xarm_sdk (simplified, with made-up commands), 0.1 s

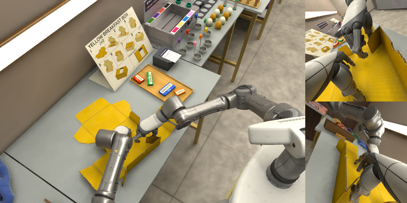R 571 -32 845, 10 22 -97, 41 88 24, 28, tips 15 20 123, 17 81 124, 7 47 80, -11 43 72. L 639 30 816, 0 0 -100, -34 94 0, 67, tips 9 5 134, 16 -108 135, 7 -47 70, -10 -44 62. Base. Camera 108 433 1969, 41 -47 -78, -75 -66 0
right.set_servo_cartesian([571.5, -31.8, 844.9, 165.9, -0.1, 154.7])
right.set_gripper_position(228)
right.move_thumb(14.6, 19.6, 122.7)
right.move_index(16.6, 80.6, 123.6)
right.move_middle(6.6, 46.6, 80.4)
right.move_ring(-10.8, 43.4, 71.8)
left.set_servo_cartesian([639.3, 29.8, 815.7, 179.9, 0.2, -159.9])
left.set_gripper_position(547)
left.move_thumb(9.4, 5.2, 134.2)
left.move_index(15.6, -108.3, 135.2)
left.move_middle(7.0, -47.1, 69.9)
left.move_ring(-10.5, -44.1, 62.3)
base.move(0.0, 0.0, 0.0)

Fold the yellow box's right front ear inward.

right.set_servo_cartesian([560.8, -18.4, 844.3, 165.9, -0.1, 159.4])
right.set_gripper_position(216)
right.move_thumb(14.5, 21.5, 122.7)
right.move_index(16.1, 80.4, 123.7)
right.move_middle(6.6, 46.9, 80.9)
right.move_ring(-10.8, 43.4, 71.9)
left.set_servo_cartesian([637.6, 32.0, 801.6, 178.6, -0.2, -159.7])
left.set_gripper_position(428)
left.move_thumb(9.4, -10.4, 136.2)
left.move_index(16.6, -90.3, 138.2)
left.move_middle(7.1, -48.2, 67.9)
left.move_ring(-10.5, -45.0, 60.7)
base.move(0.0, -0.2, 0.0)
